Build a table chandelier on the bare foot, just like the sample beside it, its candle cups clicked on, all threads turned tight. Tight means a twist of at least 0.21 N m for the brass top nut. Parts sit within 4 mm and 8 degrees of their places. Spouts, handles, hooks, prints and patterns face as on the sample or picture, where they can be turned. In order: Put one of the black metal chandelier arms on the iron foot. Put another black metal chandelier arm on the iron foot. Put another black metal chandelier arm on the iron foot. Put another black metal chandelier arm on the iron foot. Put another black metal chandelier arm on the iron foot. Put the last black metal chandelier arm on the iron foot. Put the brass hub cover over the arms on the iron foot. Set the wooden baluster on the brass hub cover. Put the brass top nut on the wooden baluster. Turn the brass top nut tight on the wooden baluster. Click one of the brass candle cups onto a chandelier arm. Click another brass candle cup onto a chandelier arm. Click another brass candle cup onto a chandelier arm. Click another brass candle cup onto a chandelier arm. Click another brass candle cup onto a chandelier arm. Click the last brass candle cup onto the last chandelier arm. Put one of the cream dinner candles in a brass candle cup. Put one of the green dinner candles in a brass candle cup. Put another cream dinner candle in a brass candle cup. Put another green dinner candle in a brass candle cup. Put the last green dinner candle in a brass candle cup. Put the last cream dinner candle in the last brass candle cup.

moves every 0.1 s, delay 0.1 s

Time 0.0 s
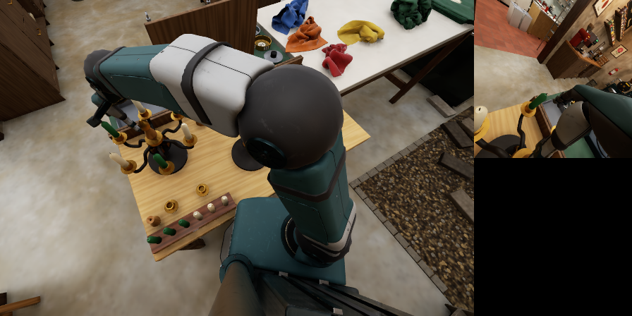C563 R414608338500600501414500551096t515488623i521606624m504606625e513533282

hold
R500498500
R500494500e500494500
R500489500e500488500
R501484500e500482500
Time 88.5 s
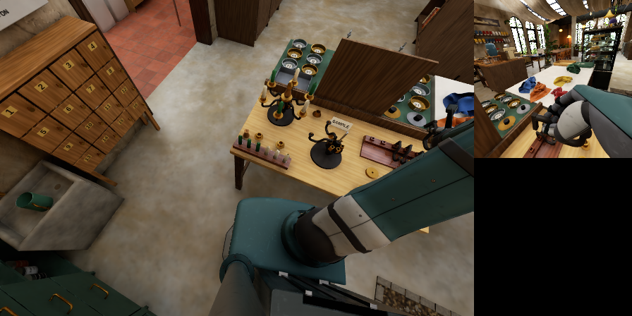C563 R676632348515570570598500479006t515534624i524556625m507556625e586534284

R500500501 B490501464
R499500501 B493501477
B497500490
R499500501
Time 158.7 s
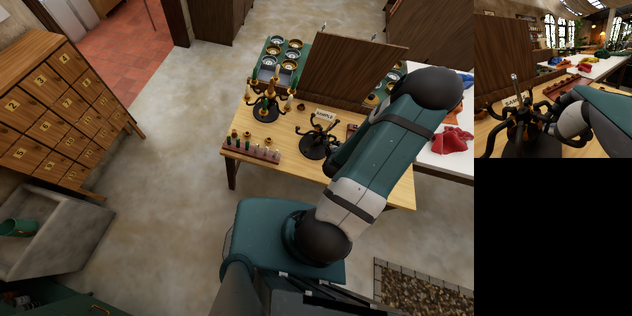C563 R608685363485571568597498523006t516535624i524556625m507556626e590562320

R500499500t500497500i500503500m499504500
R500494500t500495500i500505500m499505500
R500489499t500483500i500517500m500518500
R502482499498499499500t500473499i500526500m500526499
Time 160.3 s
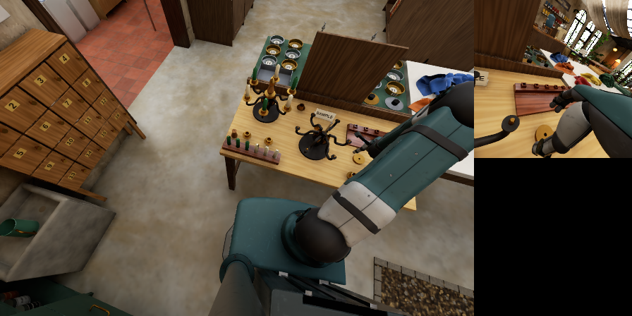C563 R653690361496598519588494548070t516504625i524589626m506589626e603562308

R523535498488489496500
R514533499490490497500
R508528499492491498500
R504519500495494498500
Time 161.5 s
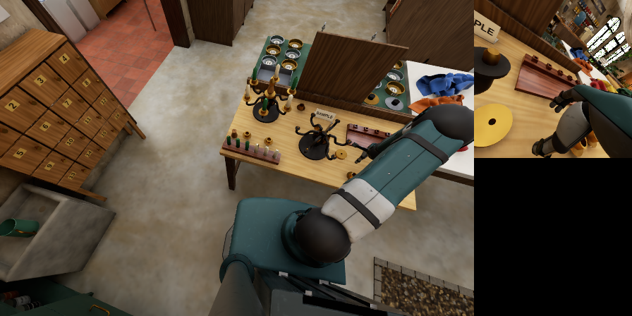C563 R661708360500600500577500564070t516504625i524589626m506589626e610577312

R491498503
R484496506500497500500
R478496508500496500500
R475498508500495500500
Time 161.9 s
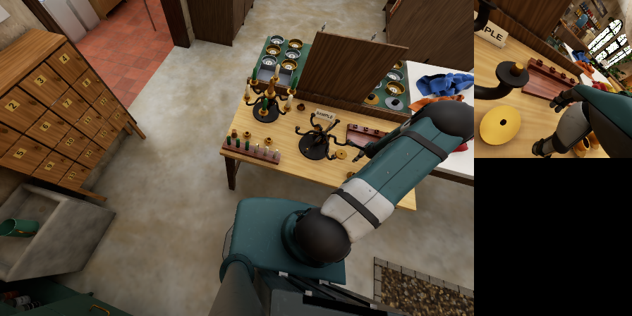C563 R654706362500600500574500567070t516504625i524589626m506589626e607574314

R477499508500496500500
R483503507500497500500
R491506504
hold
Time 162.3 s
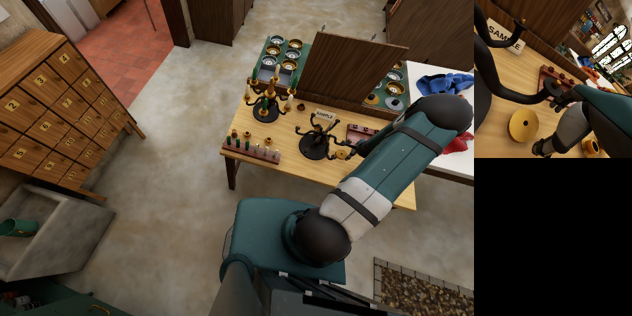C563 R647707364500600500571500571070t516504625i524589626m506589626e604574316

hold
hold
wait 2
R498497501500499500500
R494495502
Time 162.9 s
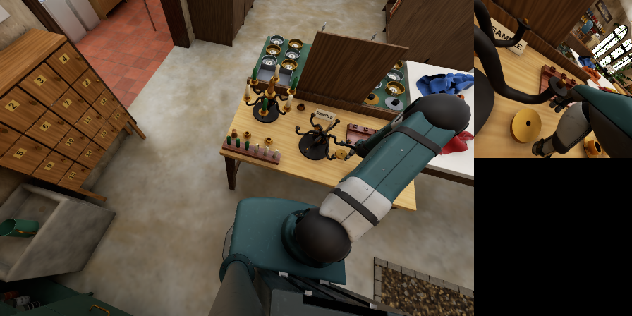C563 R647707364500600500571500571070t516504625i524589626m506589626e604574316

R488498504500498500500
R483502505500497500500
R485503505500497500500
R489503504500498500500
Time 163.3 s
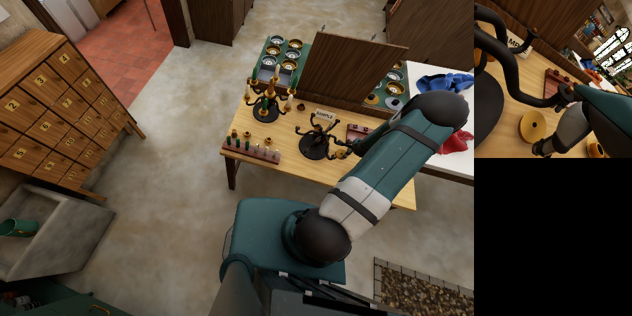C563 R641707366500600500568500573070t516504625i524589626m506589626e602573318

R494502502
hold
Rt499501500
R501501497499499499500
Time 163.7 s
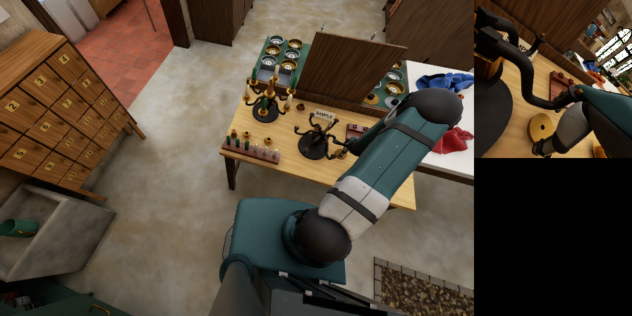C563 R638707368499600501568500574070t515504625i524589626m506589626e600573319

hold
hold
hold
R506503492
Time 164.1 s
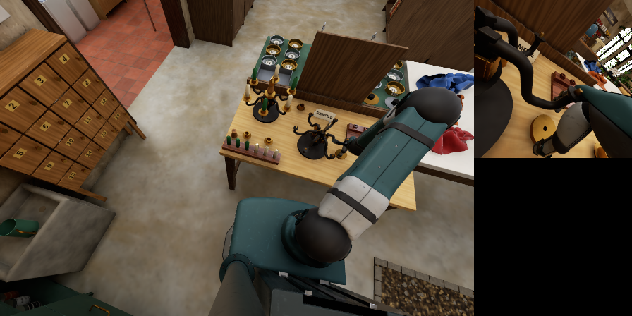C563 R638707368499600500567501574070t515504625i524589626m506589626e600573319

R506505491t500501499
R505510493500501499500t501500500
R504513495
R503511497t500499500
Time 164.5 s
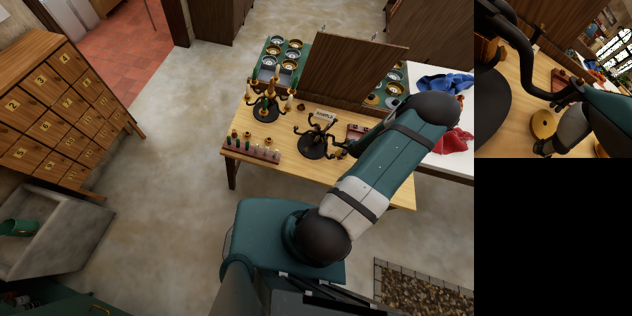C563 R640711366500600500568500574070t515504624i524589626m506589626e602576319

R502508499
hold
hold
Rt500505500i500496500m500495500
hold
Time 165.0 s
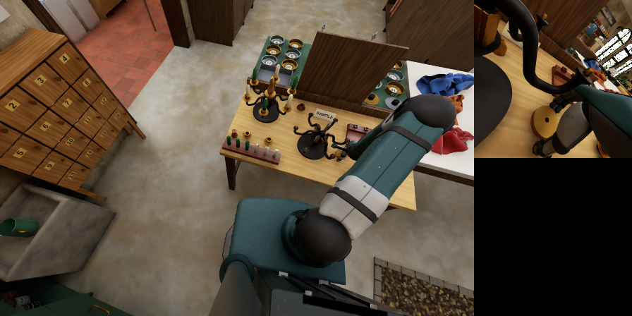C563 R640713365500600500568500574070t515504624i524589626m506588625e603578320

Rt500505500i500496500m500495500
Rt500505500i500496500m500495500
Rt500505500i500496500m500495500
Rt500505500i500496500m500495500
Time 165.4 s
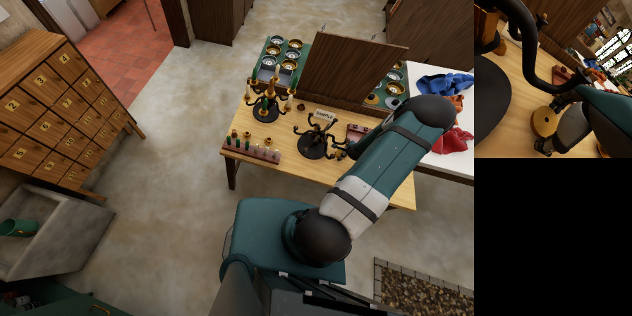C563 R640713365500600500568500574058t515510624i524583626m506583625e603578320

Rt500504500i500495500m500495500
R504500498500501500500t500504500i500495500m500495500
R508497497500502500500t500499500i500500499m500495500
R513492496500503500500i500501500m500495500
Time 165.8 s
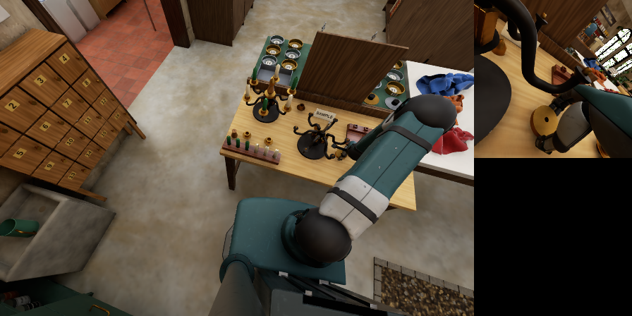C563 R641713365500600500568500573051t515512624i524580626m506577625e604578319

R516485495500503500500m500495500
R514475495500502500500m500495500
R510470496500502500500m500495500
R505474498m500495500
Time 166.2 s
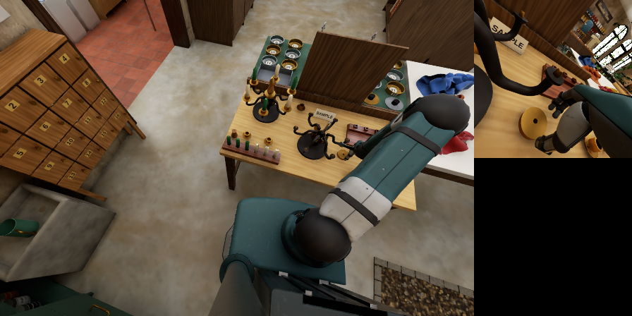C563 R647705363500600500571500570050t515511624i524581626m506571625e604570314

R501481500m500495500
R499477500m500495500
R498466501500499500500m500495500
R495456502m500495500
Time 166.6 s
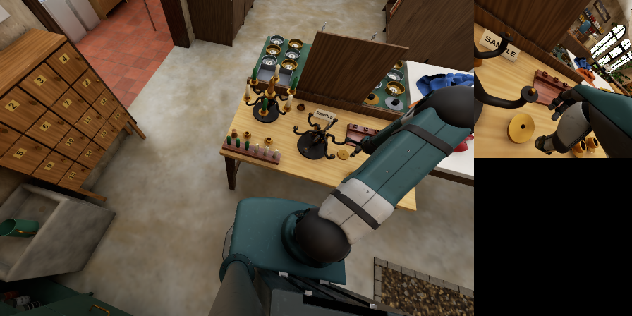C564 R648694363500600501572499570047t515511624i524581626m506565625e600561311

R492452503500498500500m500495500
R487451505499497500500m500495500
R483452506499497501500m500495500
R476456509500496500500m500495500
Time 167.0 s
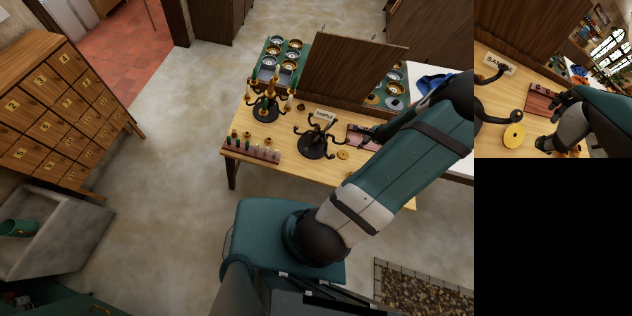C563 R643673364501600500569499572044t515511624i524581626m506559625e590546304

R469462512500494500500m500495500
R462471515500492500500m500495500
R456479517500491500500t500506500i500498500m500499499
R453484518500490500500t501515498i499494499m500496497
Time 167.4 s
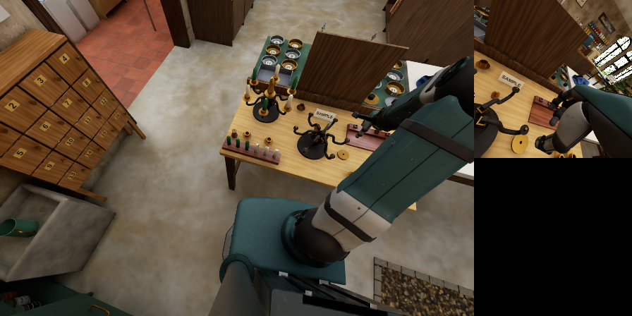C563 R629657369501600501561499579040t515512624i524581626m506552626e578537299

R452488518500490501500t500507500i500495500m500498500
R456492516500491501500t500505500i500495500
R463495515500492500500t499503501i500496500
R475501510500494500500t500504500i500495500
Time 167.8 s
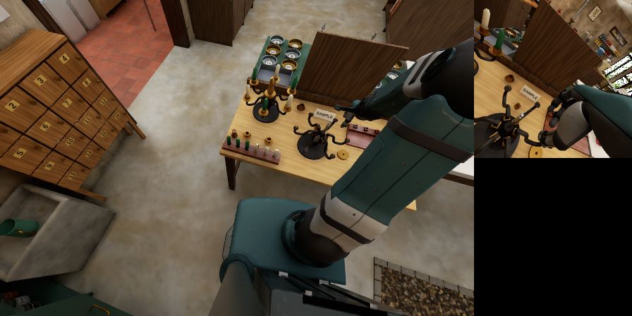C563 R612653375501600501551499586027t516521624i524576625m506551625e571534298

R486505506500497500500t500505500i500495500
R493505503t500505500i500495500
Rt500505500i500495500
Rt500505500i500495500
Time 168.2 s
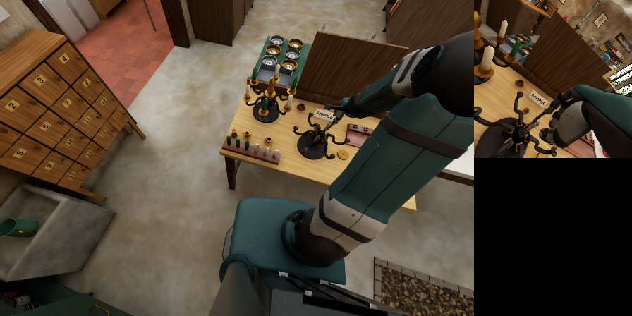C563 R604654378500600501545499589017t515527624i524569625m506550625e569534300

Rt500505500i500495500
Rt500505500i500495500
Rt499505500i500495500
Rt499505500i500495500
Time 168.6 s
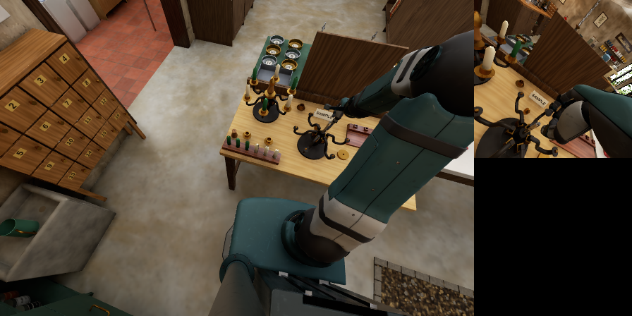C563 R604654378500600501545499589008t516533624i524563625m506550625e569534300

Rt500505500i500495500
Rt500505500i500495500
Rt500505500i500494500
R500499500t500494500i500504500m500511500
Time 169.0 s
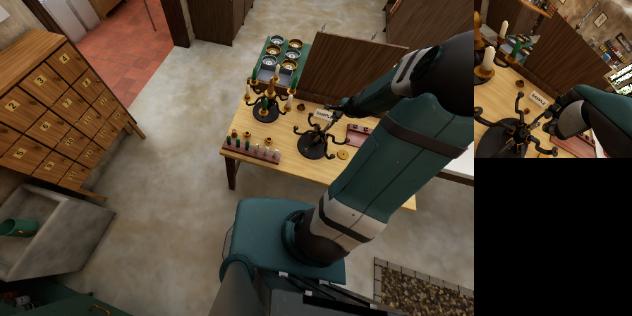C563 R604654378500600501546499589000t515539624i524556626m506550625e569534300

R501497497t500481500i500517500m500522500
R502496492500502501500t500470500i500525500m500526500
R503502481500504501500t500471500i500527500m500529500
R504510471501506501500i500519500m500519500
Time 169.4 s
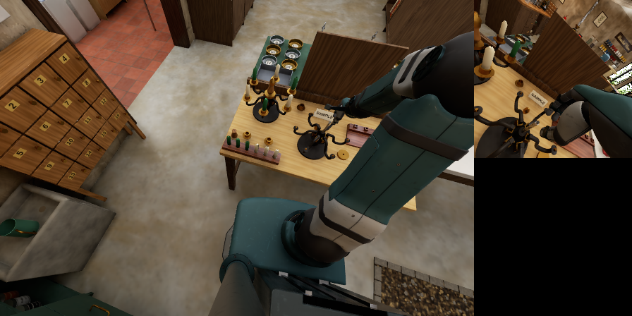C563 R605653375500600501547499588042t515518625i524575626m506574625e569533297

R507517462501508501500i500510499
R509523455501510502500
R511526453501512502500
R513528455501512502500
